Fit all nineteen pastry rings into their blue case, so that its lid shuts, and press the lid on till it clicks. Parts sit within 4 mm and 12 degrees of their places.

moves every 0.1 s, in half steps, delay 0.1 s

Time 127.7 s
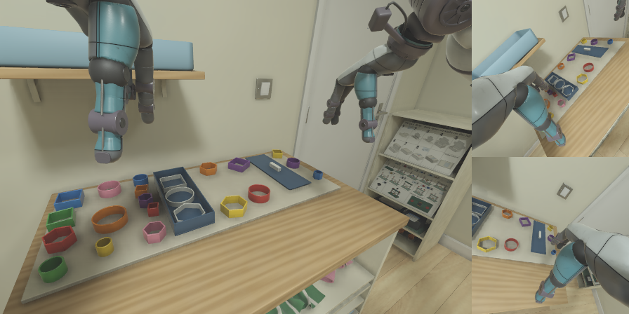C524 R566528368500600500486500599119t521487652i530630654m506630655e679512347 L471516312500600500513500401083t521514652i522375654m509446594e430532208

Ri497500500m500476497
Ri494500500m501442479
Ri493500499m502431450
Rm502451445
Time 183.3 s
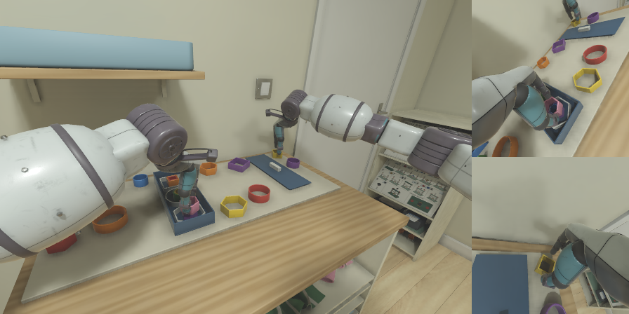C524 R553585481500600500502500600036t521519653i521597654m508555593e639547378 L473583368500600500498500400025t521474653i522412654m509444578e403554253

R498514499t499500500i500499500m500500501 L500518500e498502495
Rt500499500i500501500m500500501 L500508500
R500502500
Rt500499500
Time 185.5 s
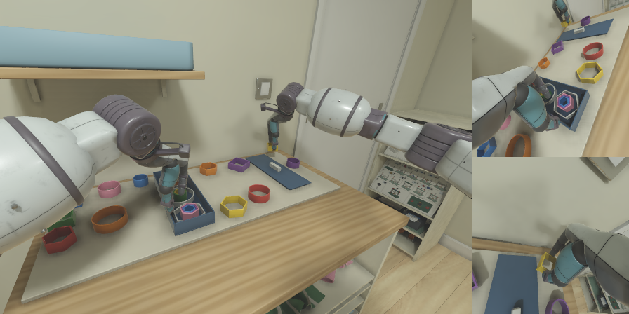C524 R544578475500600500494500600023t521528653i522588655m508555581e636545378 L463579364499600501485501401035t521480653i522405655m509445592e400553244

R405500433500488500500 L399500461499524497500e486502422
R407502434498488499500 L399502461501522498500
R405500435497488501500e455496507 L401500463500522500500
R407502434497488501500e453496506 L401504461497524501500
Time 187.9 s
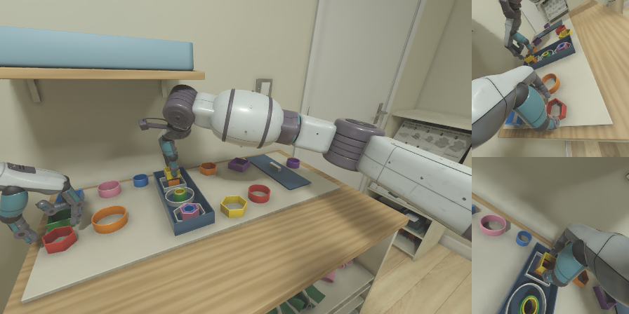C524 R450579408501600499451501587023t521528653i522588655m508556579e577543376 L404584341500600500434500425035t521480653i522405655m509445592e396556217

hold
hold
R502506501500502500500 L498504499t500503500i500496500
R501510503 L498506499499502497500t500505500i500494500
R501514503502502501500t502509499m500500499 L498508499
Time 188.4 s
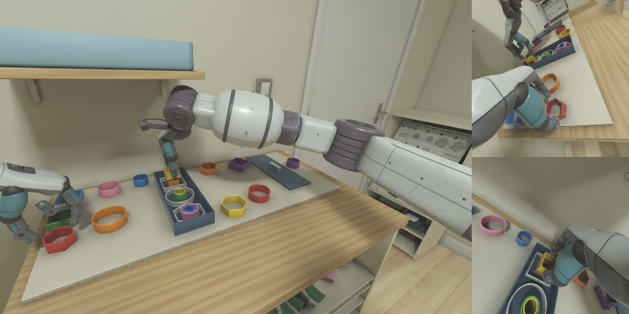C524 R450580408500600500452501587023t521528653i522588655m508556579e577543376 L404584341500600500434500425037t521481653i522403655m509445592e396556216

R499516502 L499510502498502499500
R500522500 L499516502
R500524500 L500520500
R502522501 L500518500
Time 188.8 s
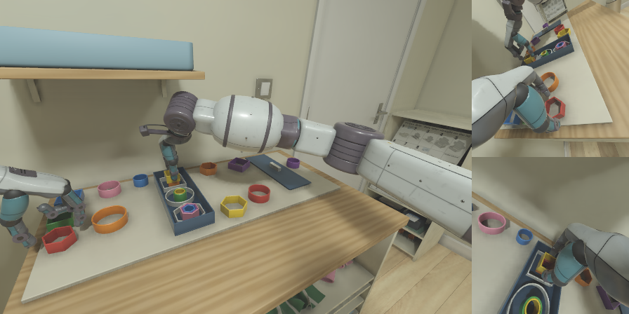C524 R449584408500600500452500588023t522528653i522588655m509556579e577545376 L404587341500600499433500426042t521485653i522399655m509445592e396556217

R500516500 L500514500
R500508500
R500504500
hold
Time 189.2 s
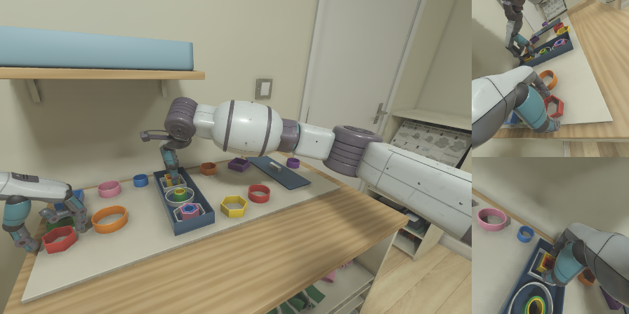C524 R449587408500600500452500588023t522528653i522588655m509556578e578547376 L403589341500600499433500426042t521485653i522399655m509445592e396558217

hold
Rt500507499i501493499 Lt501497500i500501500
R500502500t500502500i500498500 L500502500t501493500i500505500
Rt500499500i500501500 Lt500494500i500508500
Lt500495500i501511500
Rt500499500i500501500 Lt500497500i500505500
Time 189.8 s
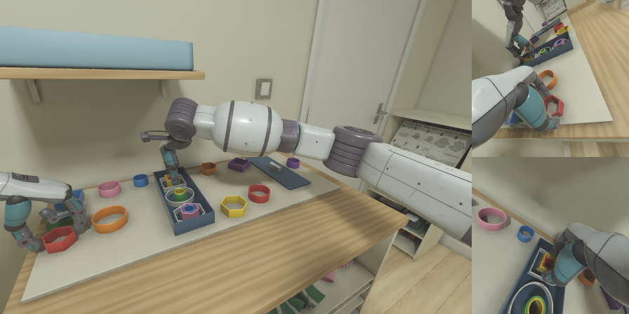C524 R449587408500600500452500588025t522527653i522589655m509556578e578548377 L403589341500600499433500426034t522479653i522405655m509445592e396558217

R500498500t500499500i500501500 L500498500t500501500i500501500
R500490500t500497500i499503500 L500490500t500497500i500503499
R500482500t500495500i499505500m500499504 L500478500t501493499i501508498m500500496
R502470501m500500507e500478500 L504462501t501489499i501510499
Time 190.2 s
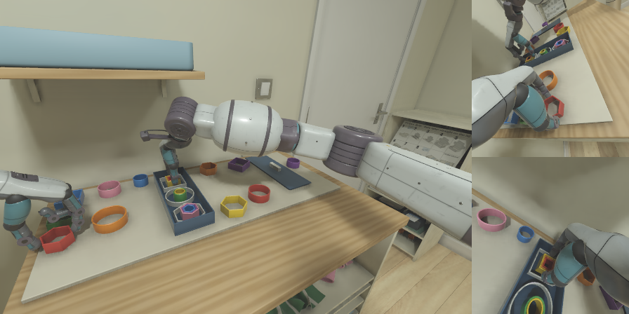C524 R449586408500600500452500588027t522526653i522590655m509556578e578547377 L403589341500600499433500426033t521479653i522407655m509445592e396557217

R503466503500496500500m500500507 L508452503500498500500i501509499
R509468510500490500500m500500508 L519454507500492500500t500489499i501510499m500500496
R517482517498482499500m500500507 L532462512500486500500m500500496
R528492529498472499500m500499506 L553476519500482500500m500500496e499488502
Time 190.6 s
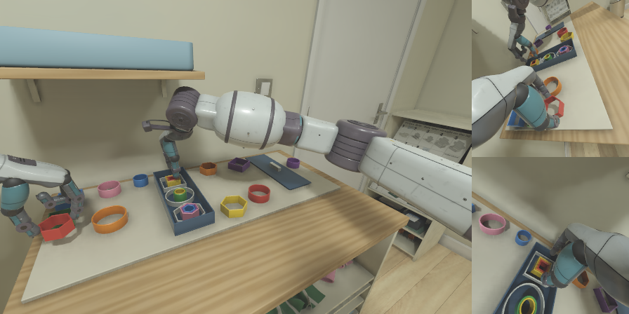C524 R451580410500600501448500585033t522521653i521594655m509555588e578544377 L406579342501600500436500423031t522478653i522408655m509445587e396555218

R536498537500466500500 L569486527500478500500m500500496e499488502
R542500541499464502500 L584494533502476501500e500492506
R542500541499462502500m500500501 L594496535502476501500m500500496e501498515
R542500543499462502500 L598500536502478501500e501498526
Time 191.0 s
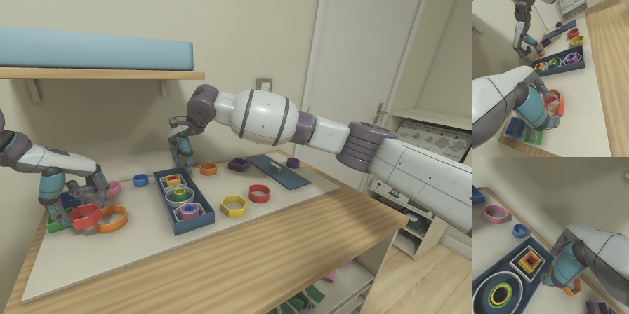C524 R458579417500600500429500570033t522521653i521595655m509554592e587545379 L421577348500600499449500414031t521478653i522408655m509445582e396553220

R542500543498462499500 L597500538503478499500m500499497e502496535
R541502545498462499500 L599500537501476498500
R541498545497462501500 L598498536503476499500
R544504544497462501500 L599498537502476501500
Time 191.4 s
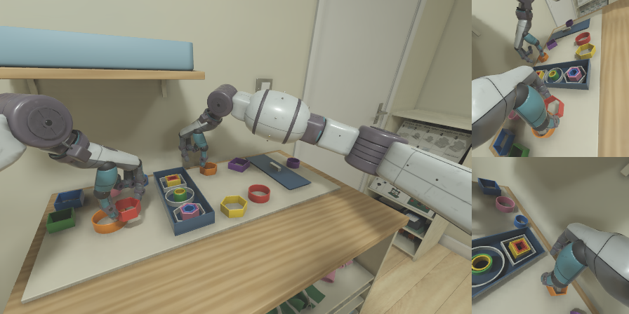C524 R466579426501600500412500548033t522521653i521595655m509554593e595548380 L441576355501600499464500407031t521478653i522408655m509444579e396552227

R544504542500464500500e516510502 L598500536502478501500e511492562
R537508537500466500500e506506500 L596502535500478500500e512490566
R529512530500468500500 L588502533500476500500e516492568
R520516520498474499500 L575506528502476501500e517498564
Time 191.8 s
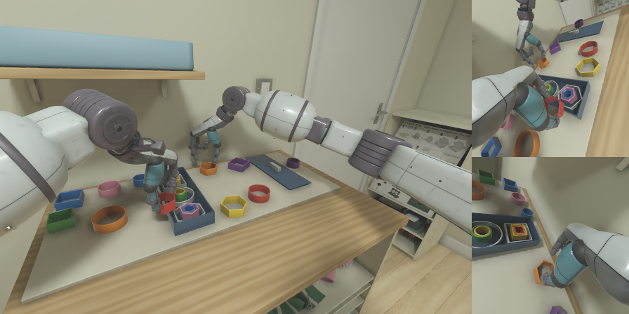C524 R475580434500600500403500524033t522521653i521595655m509554593e599551380 L461577362500600499480500402031t521478653i522408655m509444579e399551240

R510512512500484500500 L557508523502478501500e514498550
R504510506500492500500 L538512514503482499500
R501506503500496500500 L525512507500488500500
L512510502500494500500
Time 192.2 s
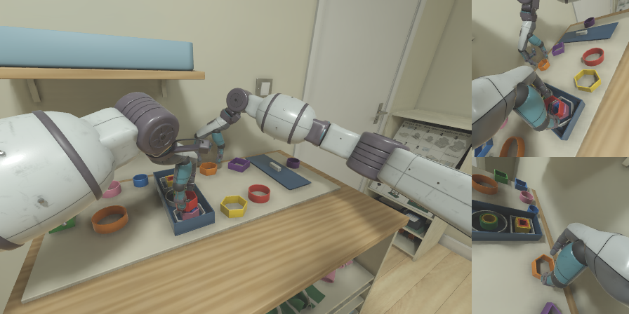C524 R477582437500600500401500513033t522521653i521595655m509554593e598553380 L472579367500600500495500400031t521478653i522408655m509444579e402551251

L506506502500496500500
hold
hold
hold
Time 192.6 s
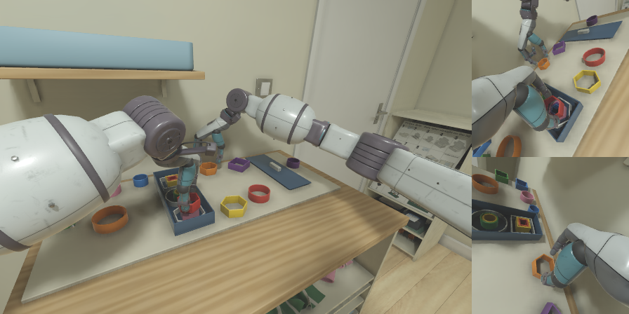C524 R477583437500600500401500513033t522521653i521595655m509554593e598553380 L473580367500600500497500400031t521478653i522408655m509444579e402551252

R500504500t500497500i500503500 L499502502
R500506500t500494500i500506500 L499506504
R500508500t500491500i500509500 L499506504
R499508502t500492500i500508500 L499506504
R499508502500498500500 L499510502
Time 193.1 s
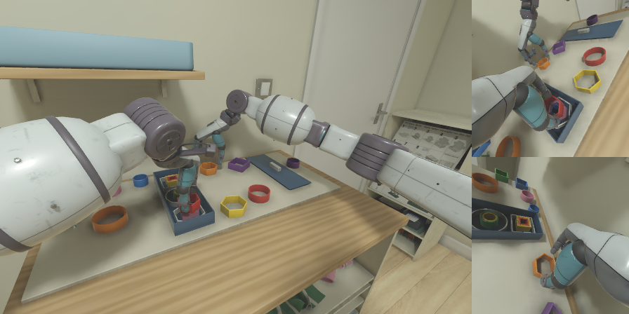C524 R477584437500600500401500513041t521516653i521600655m509554593e598554380 L473581368500600500497500400031t521478653i522408655m509444579e402552253

R500508500 L500518500
R500514500 L500524500
R500518500 L500526500502498501500
R500518500 L500524500
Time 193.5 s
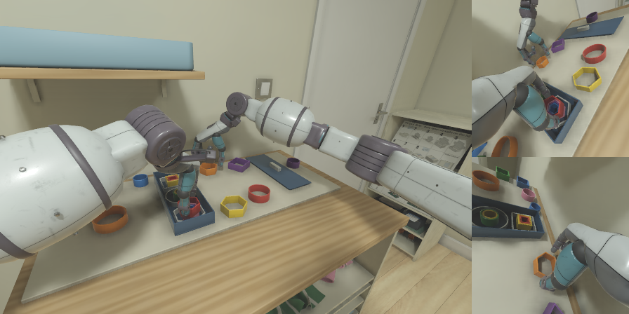C524 R477586437500600500401500512048t521511653i521605655m509554593e598555380 L473584368500600500497500400031t521478653i522408655m509444579e402553252

R500514500 L501520498500498500500
L501510498
L500504500500498500500
L500500500t501489499
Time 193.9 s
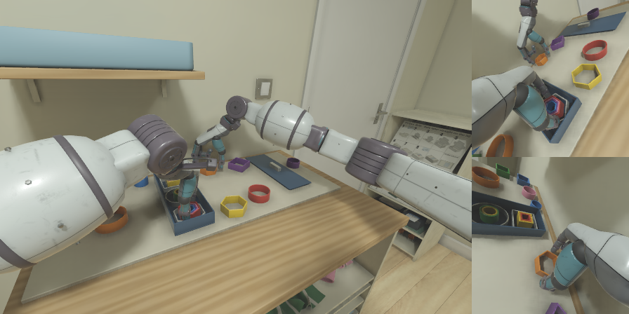C524 R477589437500600500401500512048t521511653i521605655m509554593e598556380 L473588368500600500499500400031t521478653i522408655m509444579e402555252

hold
Rt500503500 Lt501492499i501508499
R500502500t500507500i500496500 L500502500t500497500i500503500
Ri500493500 Lt500501500i500499500
R500502500i500490500
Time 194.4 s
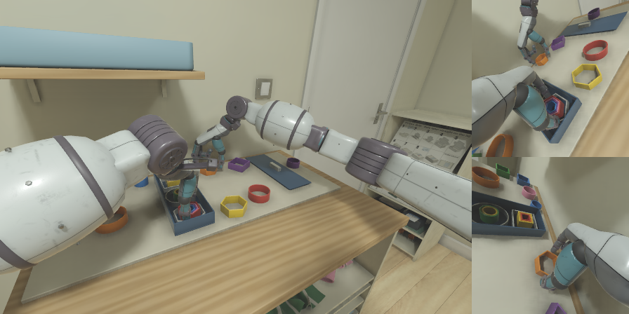C524 R477589437500600500401500512043t521515653i521603655m509554593e598556380 L473588368500600501499501400032t521478653i522408655m509444579e402555252

Rt500503500i500496500 Lt500501500i500499500
Rt500503500 Lt500501500i500499500
Rt500502500i500497500 Lt500503500i500496500
Rt500505499i501492499m500500497 L499492502t500506500i500492500m500501504
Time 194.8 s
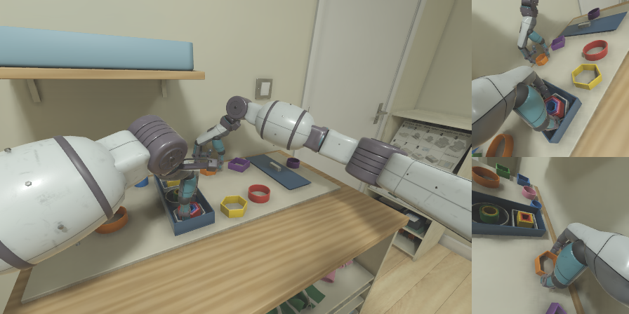C524 R477589437500600500401500512038t521518653i521598655m509554593e598557380 L473588368500600501499501400034t521480654i522407655m509444579e402556252

Rt501509499i502488499m500499496 L499480502t500505500i500492500m500500507e500482504
L499466502t500502500i500496500m500500507
R500498500t501512499i501489499m500500496 L497460503m500500508
R500488500m500500496 L488466510500502500500i500501500m500501506
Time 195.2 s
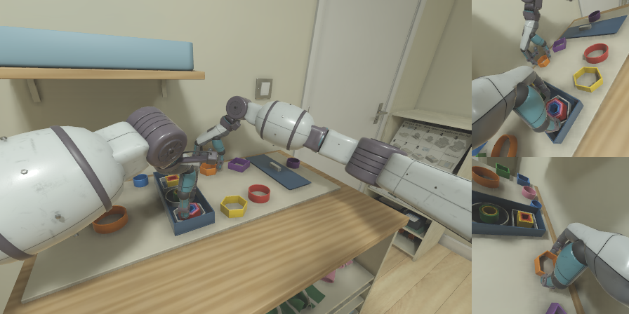C524 R477589437500600500401500512036t522518653i522596655m509553589e598557380 L473583368500600501499501400043t521485654i522399655m509445586e402553252

R500476500m500500496 L473478522m500501506
R499460497m500500496 L455492535498502499500
R498452493500502500500 L443498545
R497450480500506500500m500500496e509470503 L428502557500502500500e504498512
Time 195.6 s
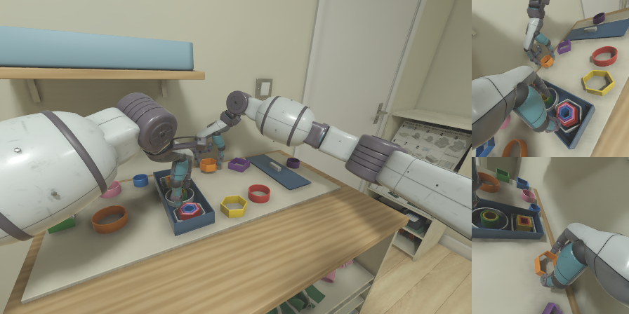C524 R477583436500600500401500512036t522518653i521596655m509554584e597555380 L466579373500600500498500400041t521484653i522400655m509446593e403551254

R498460465500510500500 L418502566e506496517
R496472441500514500500m500501497 L414500571e509498522
R494484423500514500500 L414500571502502501500
R493496404498514499500 L412502570
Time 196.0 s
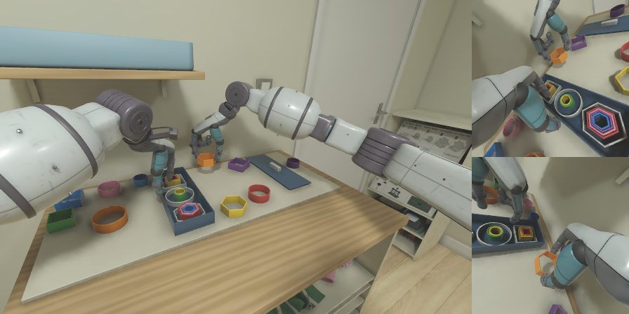C524 R476576430500600500402500519036t522518653i521596655m509554581e601550381 L452579385501600500497500400041t521484653i522400655m509446593e404551258

R491498390498514499500m500501499 L414502571
R492500382498516499500e529494502 L415504569499502502500e521498542
R493500380500516500500e521490501 L423506563e521492542
R492498382500514500500e513490500 L436508551
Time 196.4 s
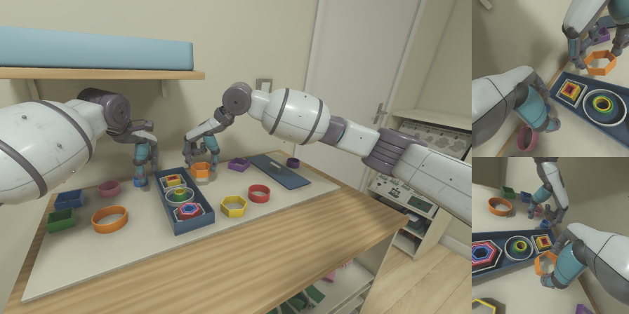C524 R475575405500600500405500531037t522518653i521596655m509556579e608550381 L432580401501600499495499400041t521484653i522400655m509446593e408552266

R490498381498514499500e500492500 L451512540
R490500388498514499500e494492500 L467514526502502501500
R491504397498514499500e487492500 L479514516
R494508417498514499500 L490512509
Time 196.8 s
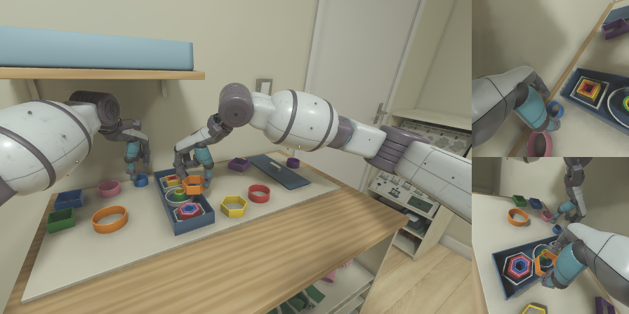C524 R473575381500600500409500541037t522518653i521596655m509556579e609548381 L423582409501600499494499400041t521484653i522400655m509446593e411551273

R496512435498514499500 L496508505501500503500
R496514458500512500500
R497514473500508500500 L500502500
R499510487498504499500
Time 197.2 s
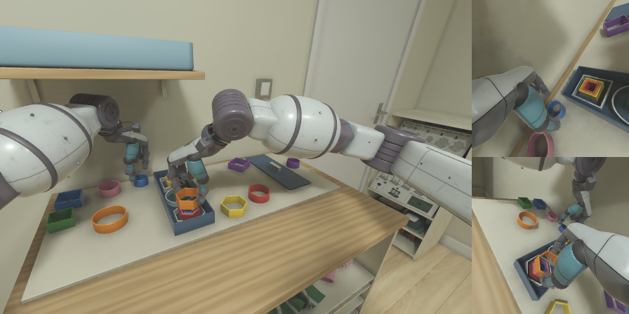C524 R472578369500600500413500549037t522518653i521596655m509556579e606547381 L422583410500600499494499400041t521484653i522400655m509446593e412552273

R500508494
hold
hold
hold
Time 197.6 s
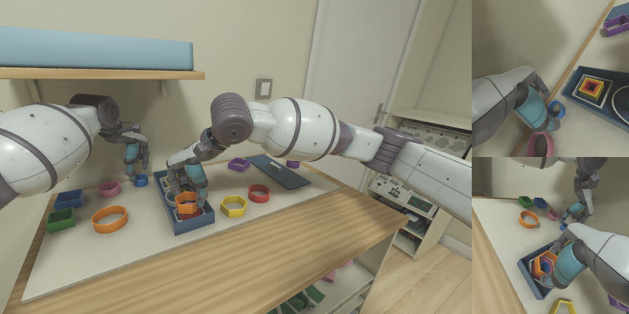C524 R472579368500600499414501551037t522518653i521596655m509556579e605548381 L422583410500600499494499400041t521484653i522400655m509446593e412552273

R499506502502502501500 L500504500
R501512503 L500508500
R501516503 L500512500
R501518503 L500512500503500499500
R500522500 L500514500
